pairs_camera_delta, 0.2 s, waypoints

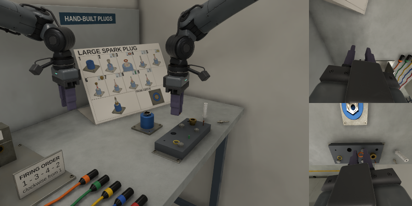R 74 24 761, -1 93 36, 41 -32 85, 18. L -284 4 748, -1 93 36, 69 27 -68, 33. Base. Camera 387, 1 -93 -36

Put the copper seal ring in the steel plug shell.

R: position x=-43 y=-10 z=+17 rotation rx=+0.0 ry=+0.1 rz=-0.1 grip=-4 | L: position x=+0 y=+0 z=+0 | base forward=+0 left=+0 turn_left=+0.0
